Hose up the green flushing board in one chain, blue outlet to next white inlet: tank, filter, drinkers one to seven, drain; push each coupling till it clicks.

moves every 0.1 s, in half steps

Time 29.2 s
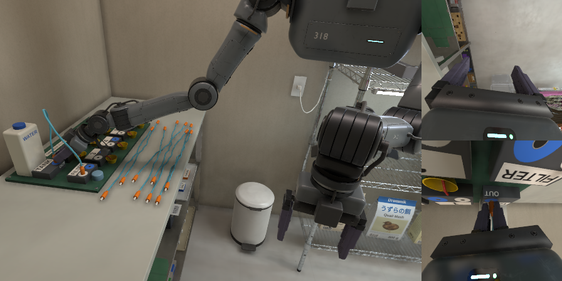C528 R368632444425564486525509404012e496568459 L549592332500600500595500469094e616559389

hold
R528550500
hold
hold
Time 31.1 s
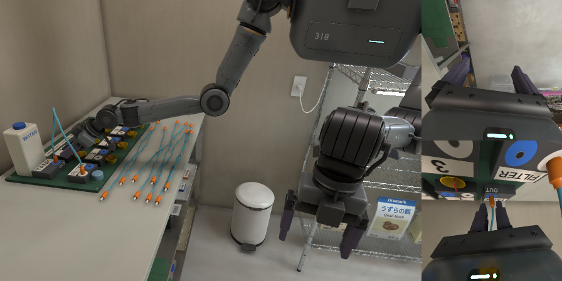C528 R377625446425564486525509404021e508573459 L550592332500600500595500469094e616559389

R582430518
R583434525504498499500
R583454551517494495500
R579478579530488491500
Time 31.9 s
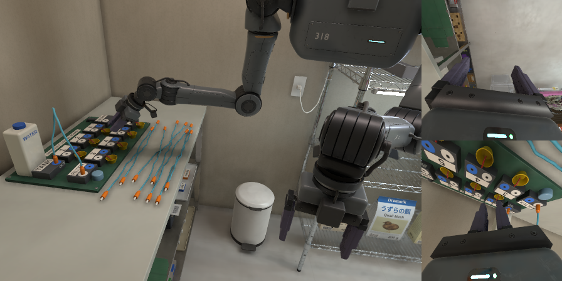C528 R411613477436576504543541419021e537577482 L550592332500600500595500469094e616559389

R560522625548480478500
R556522627546480472500
R549522631544478465500
R542522632543478461500
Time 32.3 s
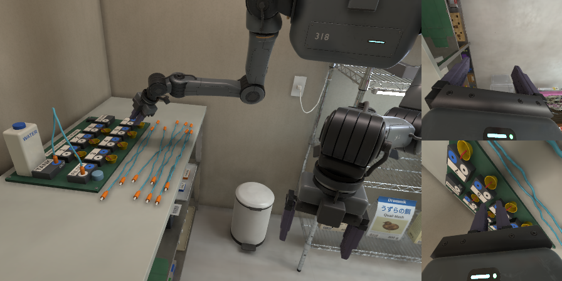C528 R424618506450583524564554446021e541572500 L550592332500600500595500469094e616559389

R536520632540480458500
R533522635537482452500
R529520636536482448500
R526520633535482447500
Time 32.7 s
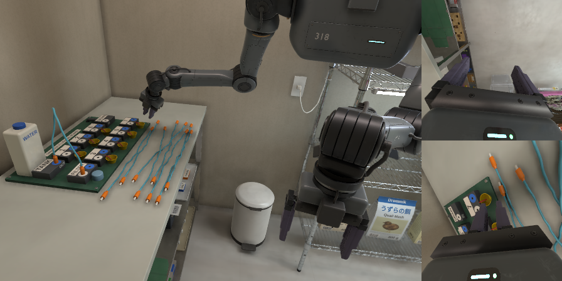C528 R431623535475587543588539472021e533565513 L550592332500600500595500469094e616559389

R524526625535482447500
R521534608536484448500
R515538570529488458500
R508538531519490471500
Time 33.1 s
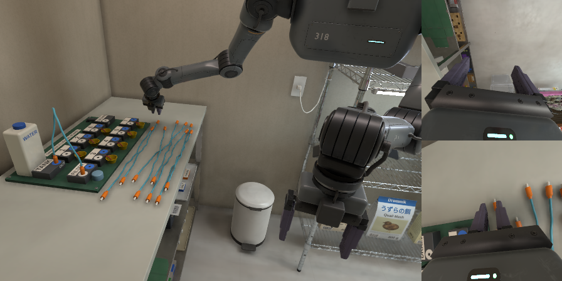C528 R435630559500578563599508489021e518555522 L550593332500600500595500469094e616559389

R504530507512494483500
R503516503506498492500
hold
hold
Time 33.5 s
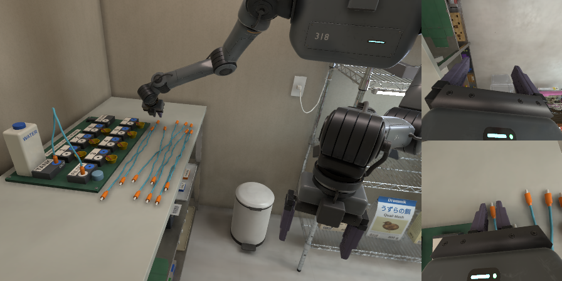C528 R436634560505574568600500492021e513553522 L550592332500600500595500469094e616559389

R499502499500500500500
hold
hold
hold
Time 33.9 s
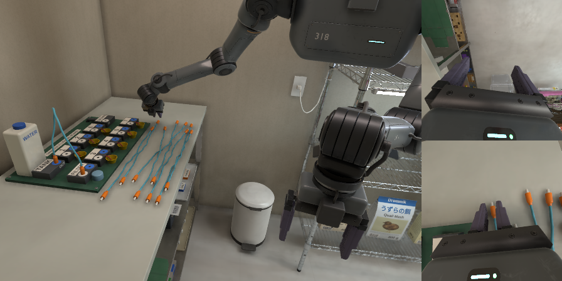C528 R436634560505574568600500492021e513553522 L550593332500600500595500469094e616559389

R499520499503496500500
R497540497504494501500
R499540499503496500500
R499532499
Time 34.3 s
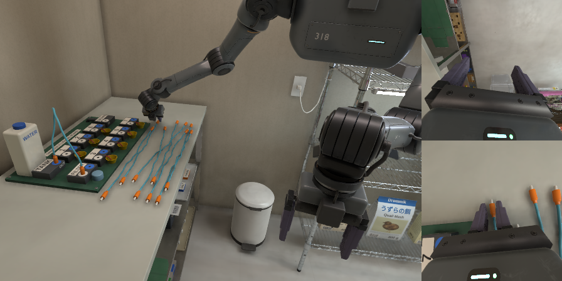C528 R436641560503572569600500495021e510553521 L550593332500600500595500469094e616559389

R497518500
hold
R503500500
R503500500500500500479
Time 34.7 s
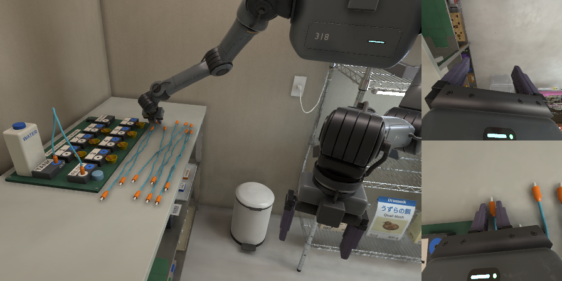C528 R435643560503572569600500495021e508553520 L550593332500600500595500469094e616559389

hold
hold
hold
hold
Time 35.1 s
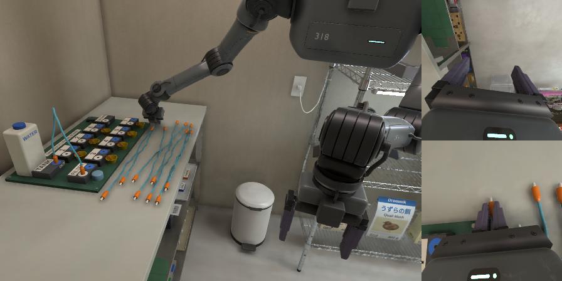C528 R436643560503572569600500495012e508553520 L550593332500600500595500469094e616559389

hold
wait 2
R500474494493506507500
R497448483484512515500
R492438457474520522500
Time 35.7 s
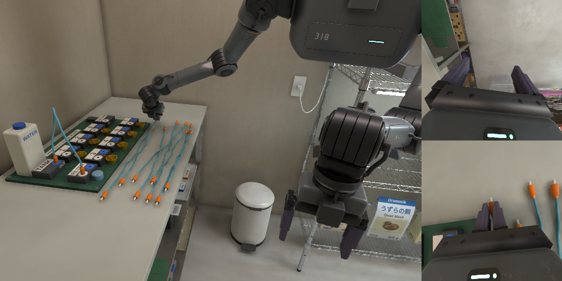C528 R435637558502576565599505491012e514554521 L550593332500600500595500469094e616559389

R488440425468528528500
R486448397464532532500
R485458381463534533500
R482462375461534535500
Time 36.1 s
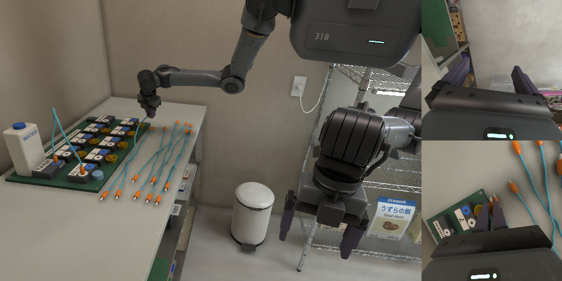C528 R432625534493591540589524461012e523567507 L550593332500600500595500469094e616559389

R475462374460534536500
R468462375460534536500
R458462376460534536500
R449460382460534536500
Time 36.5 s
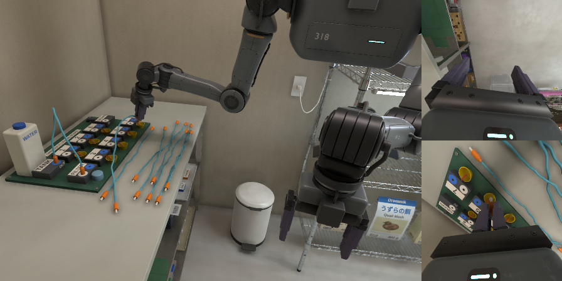C528 R426617510477596518571529436011e524577482 L550593332500600500595500469094e616559389

R441460385458536535500
R434460389457536536500
R429458393458534538500
R427458396461534538500e493490418
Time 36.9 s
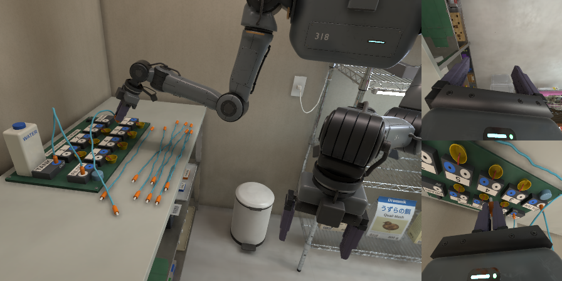C528 R409607483450586496539518410011e521577460 L550593332500600500595500469094e616559389

R427462399463534536500e495488426
R424478410467530532500e492488446
R422500428473522526500e479488464
R426528452483514517500
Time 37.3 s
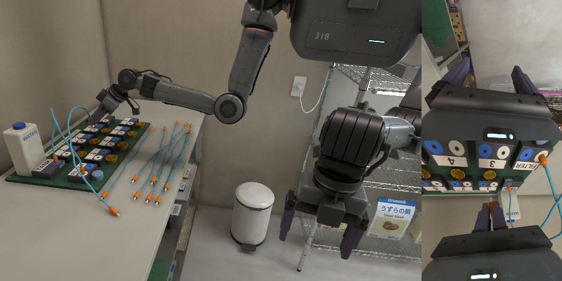C528 R395603466432573490519503402011e518574448 L550593332500600500595500469094e616559389

R433550471491506508500
R438562485
R441566491
R442566492
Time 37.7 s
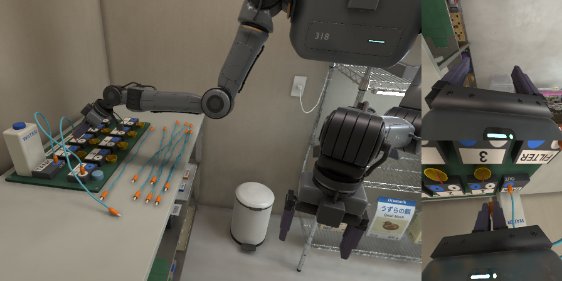C528 R379617461429570489515500401012e508572450 L550593332500600500595500469094e616559389

R444564494
R456550495
R472534497
R484522498
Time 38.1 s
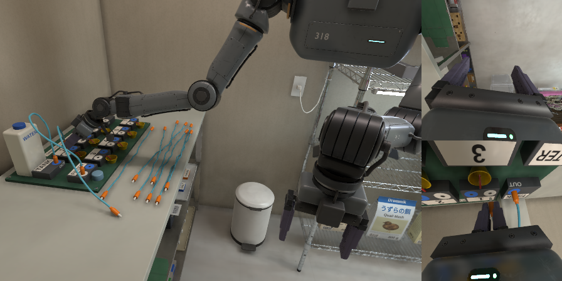C528 R370627460429570489516500401012e497567454 L550593332500600500595500469094e616559389

R493512498
R497504500
hold
hold
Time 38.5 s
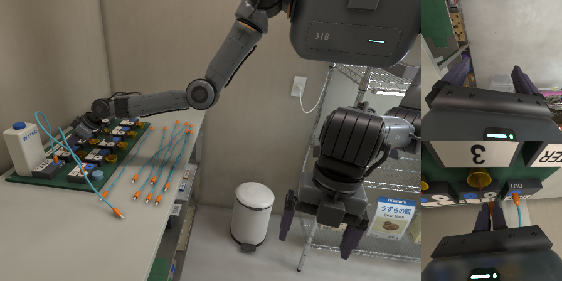C528 R369628459429570489516500401011e495567455 L550593332500600500595500469094e616559389

hold
hold
hold
R501506501499500501500
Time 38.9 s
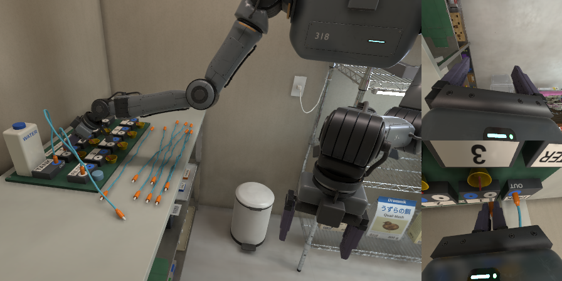C528 R369628460429570489516500401011e495567455 L550593332500600500595500469094e616559389

R501510501
R504516499
R506520500
R510526499500502497500
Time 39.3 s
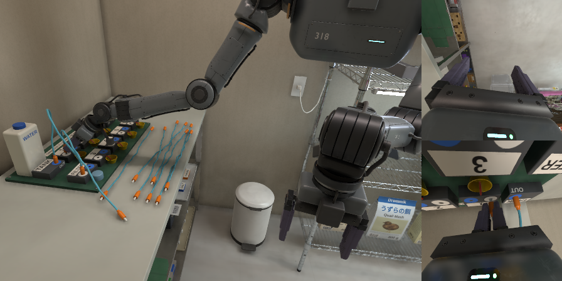C528 R370631460428569488516500401011e495567455 L550592332500600500595500469094e616559389

R514534497499502493500
R518536496499500493500
R521542496499498490500
R524546493499500487500
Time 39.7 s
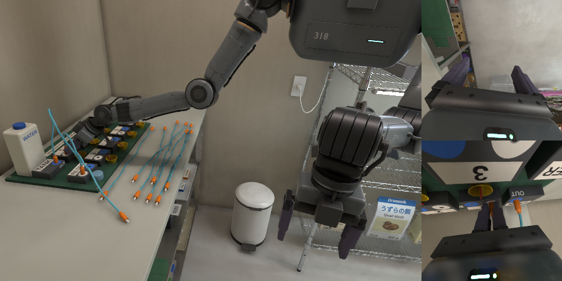C528 R370632460428569488515499401011e495567456 L550592332500600500595500469094e616559389

R527544493
hold
hold
hold
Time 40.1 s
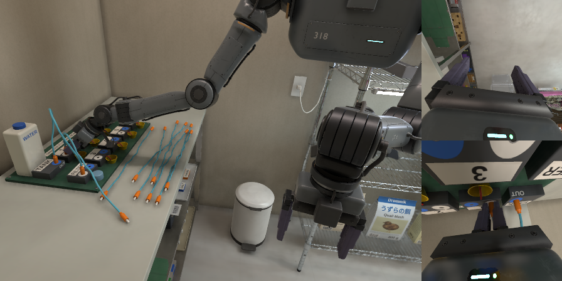C528 R370632460428568489515499401011e496567456 L549593332500600500595500469094e616559389

hold
hold
hold
R514524497499500493500
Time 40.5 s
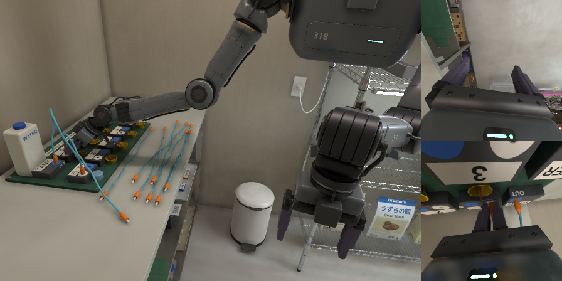C528 R370632460428568489515499401012e496567455 L549592332500600500595500469094e616559389

R503506500500500497510
R501502501500500500500
R500500500
hold
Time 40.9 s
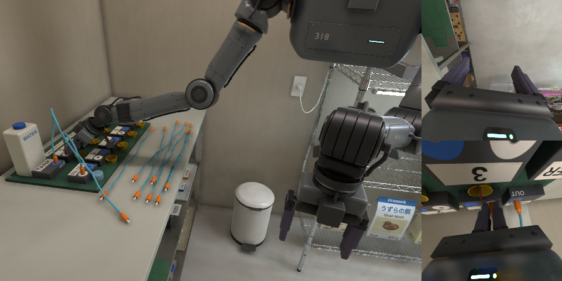C528 R370633460427568489515499401018e495567456 L550592332500600500595500469094e616559389

hold
hold
R504496501
R523478503e531514481
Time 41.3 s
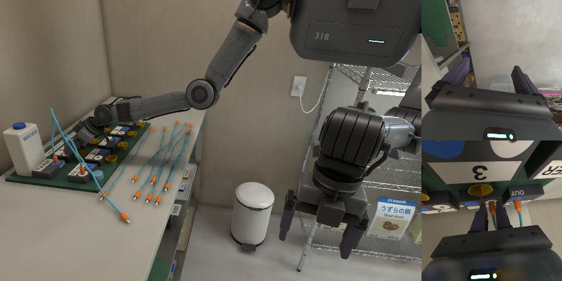C528 R370631460428568489515499401022e495567456 L550592332500600500595500469094e616559389

R547458508
R566442508
R576432512
R580426511499502499500
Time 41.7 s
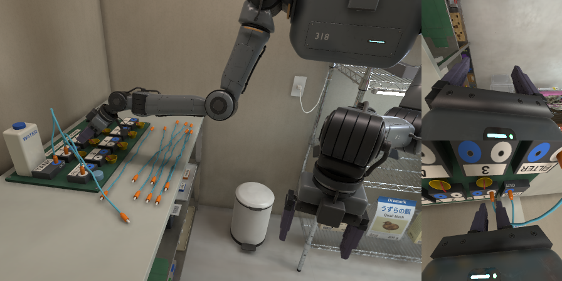C528 R385618462428568489514499401022e511573449 L550592332500600500595500469094e616559389

R582430498494502497500
R583452462479506495500e563496433
R582478423462514490500e557478403
R577502392449518485500e547464393
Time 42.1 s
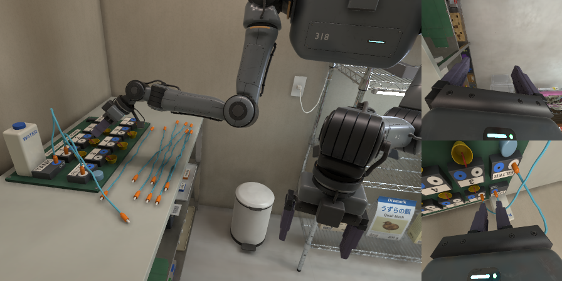C528 R404609451431569480507478403022e525572436 L550592332500600500595500469094e616559389

R570516379445520481500e540454397
R568526375450522468500
R567528379457522456500
R564532391465520442500
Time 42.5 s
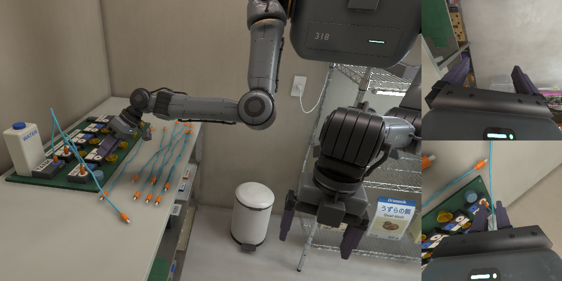C528 R417613428442574466485449415022e534564418 L550592332500600500595500469094e616559389

R561534402473518432500
R556532415480516428500
R555532422486512425500
R553530426487510423500
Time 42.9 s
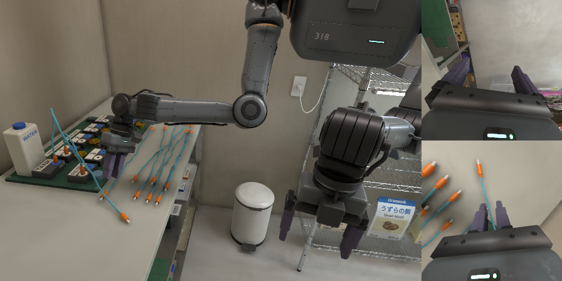C528 R431622405488589456443458429022e529568426 L550593332500600500595500469094e616559389

R551528429487510423500
R546532433487510423500
R542538443488510428500
R529540464491508442500
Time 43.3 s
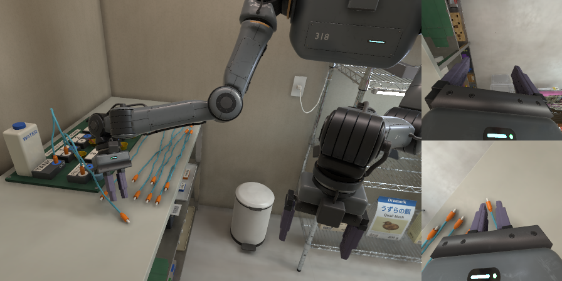C528 R441629392532579447423489437022e511564426 L550592332500600500595500469094e616559389

R516538482494506459500
R507526493495504477500
R503514497497502489500
hold
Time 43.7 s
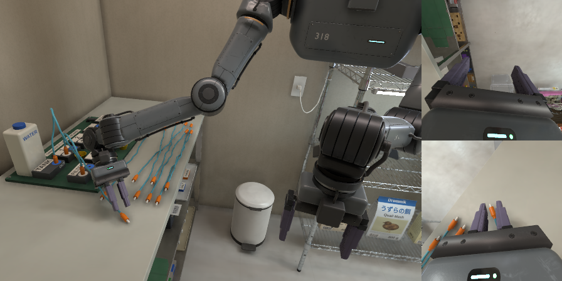C528 R443634390543571444420501439022e500560427 L550593332500600500595500469094e616559389

R500502500
hold
hold
hold
R501522501499494501500
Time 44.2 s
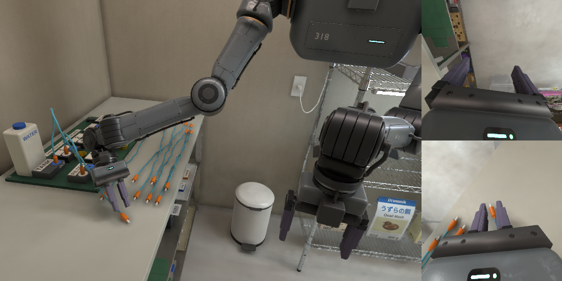C528 R443634390543571444420501439022e500560427 L550593332500600500595500469094e616559389

R504540501497492500500
R503538500497494500500
R501530499
R500518500
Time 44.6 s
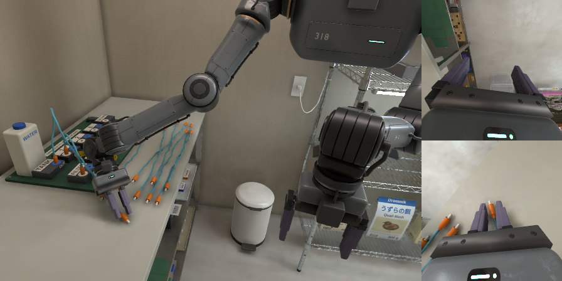C528 R444642390545570445423500436022e494558430 L550592332500600500595500469094e616559389

hold
hold
R500500500501500501478
hold
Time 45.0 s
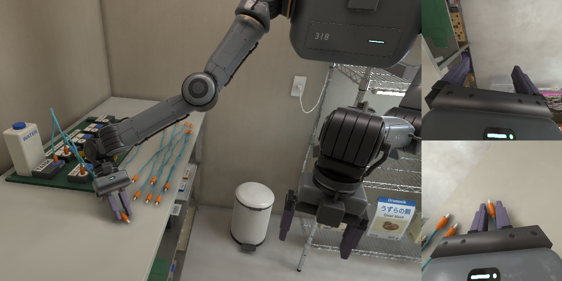C528 R443643390545570445423499436022e494558430 L550593332500600500595500469094e616559389

R500500500500500500500
hold
hold
hold
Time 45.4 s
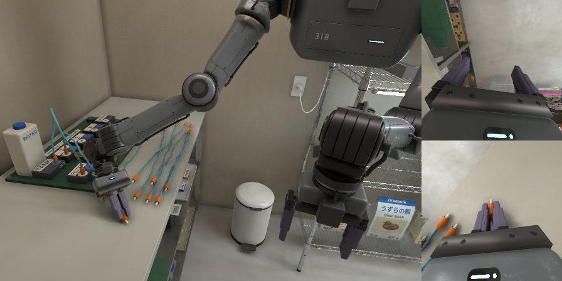C528 R444643390545571445423499436012e494558430 L550593332500600500595500469094e616559389

hold
hold
hold
R497476506507496507500
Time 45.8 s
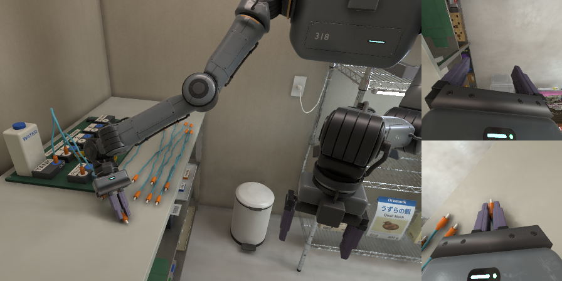C528 R444643390545571445423499436012e494558430 L550593332500600500595500469094e616559389

R491452514512492519500
R480444531521488533500
R462446556530482543500
R445456576535478550500
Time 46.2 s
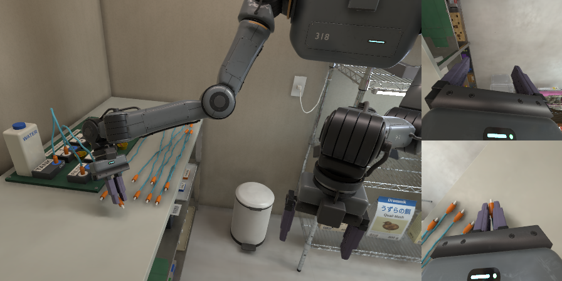C528 R438632397531587462430493429012e507565432 L550592332500600500595500469094e616559389

R435466588536478554500
R431470595539478557500
R429468597539476557500
R429466594537476559500
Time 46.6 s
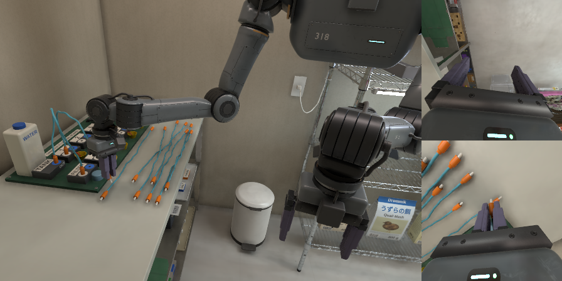C528 R424624418494599491448490415012e510573451 L550593332500600500595500469094e616559389

R427466591536478557500
R428480584536478554500
R427498574533480551500e490494590
R434526553525484540500e489492558
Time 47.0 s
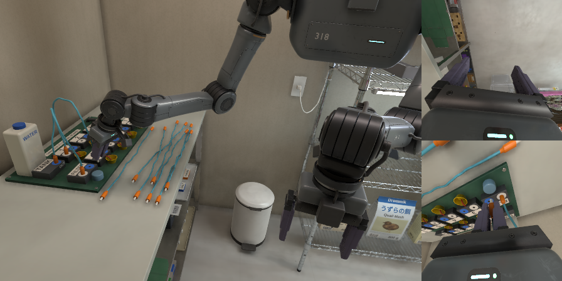C528 R408620436454588513467496406012e509574473 L550593332500600500595500469094e616559389

R446544533518488527500e490494521
R464538518510494516500
R482526507504498507500
R491514503501500504500
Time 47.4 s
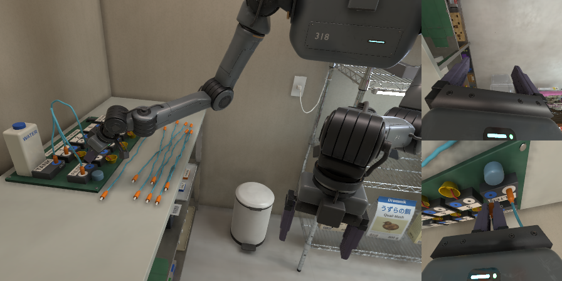C528 R399627441442579517472501404012e507573476 L550593332500600500595500469094e616559389

R496508501
R499504501
hold
hold
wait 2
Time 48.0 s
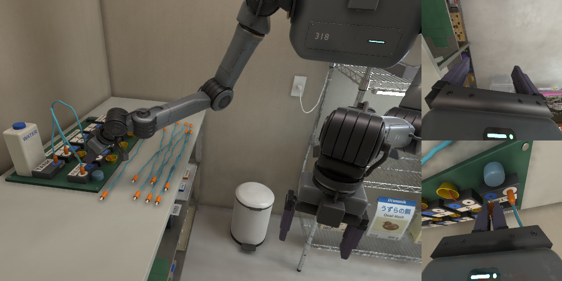C528 R399628441441578518472501404012e507573475 L550593332500600500595500469094e616559389

R499504499
R499510499
R501516499503500500500
R506520500501500499500
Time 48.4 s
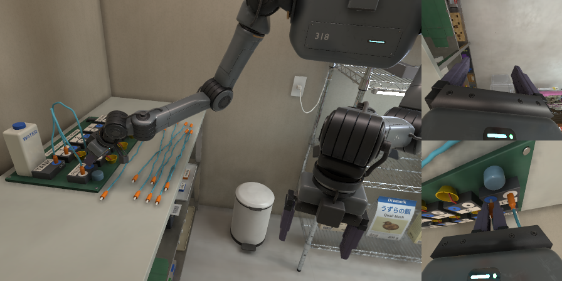C528 R399631441441578518472501404012e507573474 L550593332500600500595500469094e616559389

R507520502500500497500
R511526503501498496500
R514532503503498494500
R517534503502500493500
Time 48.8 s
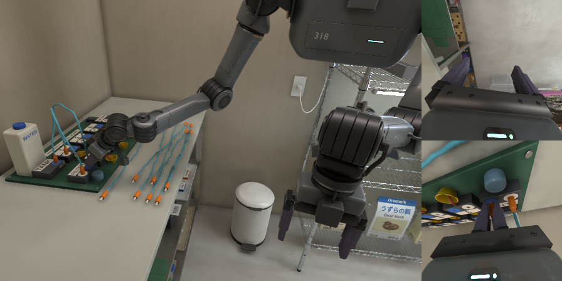C528 R398632441440578519473502404012e507573474 L550592332500600500595500469094e616559389

R520536506502500490500
R521540505
hold
R523538506
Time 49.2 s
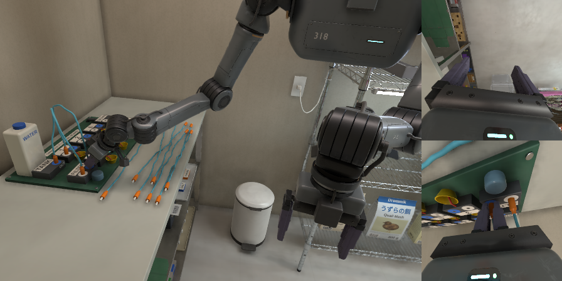C528 R399633441440577519473503404012e507573474 L549593332500600500595500469094e616559389

hold
hold
hold
hold
R511516503500500494500
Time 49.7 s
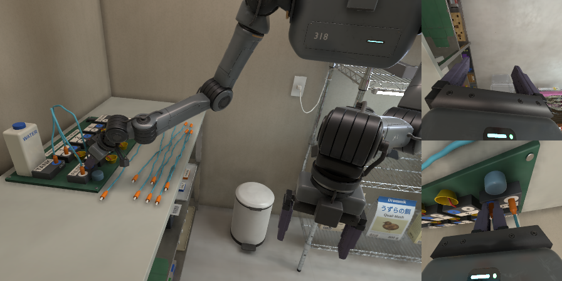C528 R399633441440577519473502404012e507573474 L549592332500600500595500469094e616559389

R503502500501500499510
R500500500500500500509
hold
R500498500
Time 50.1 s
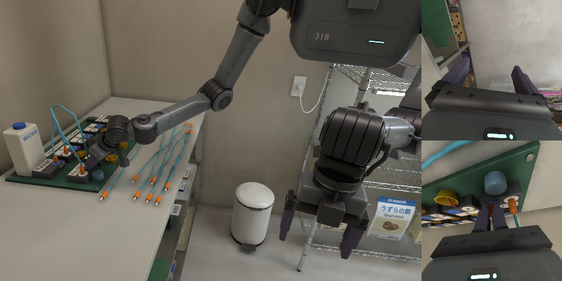C528 R399633441439577519473502404012e507573474 L550592332500600500595500469094e616559389

hold
hold
R503498500
R517480497501500499500
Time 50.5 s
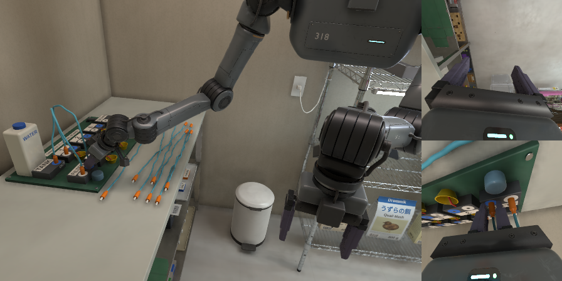C528 R399632441440577519473503404021e507573474 L550592332500600500595500469094e616559389

R534462500506496497500
R549460530514486492500
R557466567526474483500
R555482600537466478500
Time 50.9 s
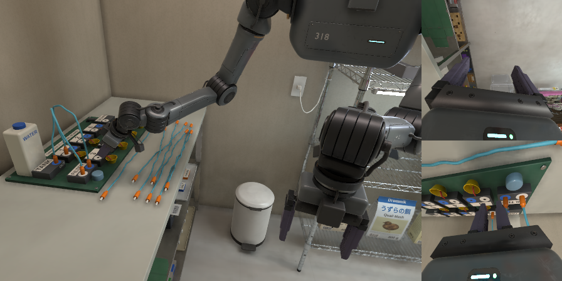C528 R409625447443579521484514402021e511572487 L550592332500600500595500469094e616559389

R548498615540462475500
R542504621540460472500
R543504622541458471500
R539504624540458467500
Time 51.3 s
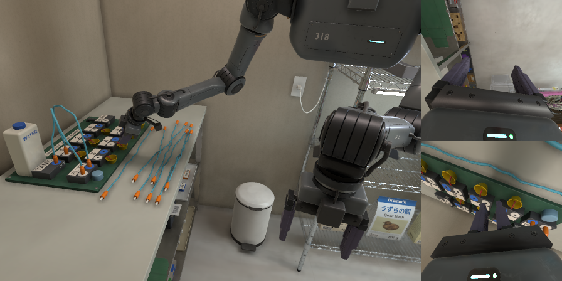C528 R420625477452582531524546415021e520568505 L550592332500600500595500469094e616559389

R536504624537460461500
R532504622536462457500
R528504621535462452500
R524504619530464448500
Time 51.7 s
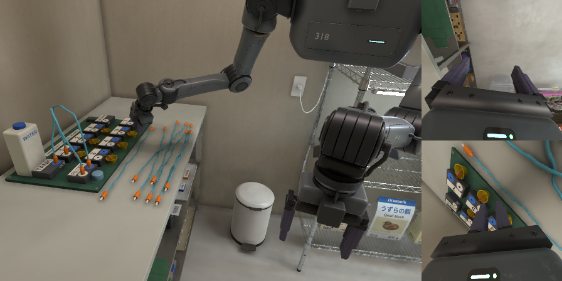C528 R427626504471586542564550442021e528566510 L550593332500600500595500469094e616559389

R522504615528466445500
R521502613529466444500
R518502611529468444500
R517510603528468445500
